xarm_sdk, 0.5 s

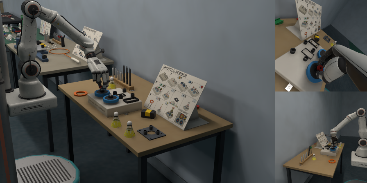R 474 -150 128, 1 0 -100, 10 -100 0, 19, tips 21 45 176, 33 85 177, 9 86 178, -14 58 83, -30 58 75. Base. Camera -449 -2086 875, 49 80 -35, 85 -53 0
arm.set_servo_cartesian([474.4, -150.2, 127.5, -180.0, -0.6, 5.7])
arm.set_gripper_position(120)
arm.move_thumb(21.2, 45.3, 176.2)
arm.move_index(33.2, 85.3, 177.5)
arm.move_middle(8.6, 86.4, 177.7)
arm.move_ring(-13.7, 58.0, 82.5)
arm.move_little(-30.2, 58.0, 74.7)
base.move(0.0, 0.0, 0.0)

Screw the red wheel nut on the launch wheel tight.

arm.set_servo_cartesian([475.2, -150.1, 126.6, -180.1, 0.2, -55.1])
arm.set_gripper_position(27)
arm.move_thumb(24.4, 73.2, 166.3)
arm.move_index(31.3, 72.9, 172.8)
arm.move_middle(8.0, 71.8, 171.0)
arm.move_ring(-14.3, 61.5, 79.5)
arm.move_little(-30.2, 58.8, 72.6)
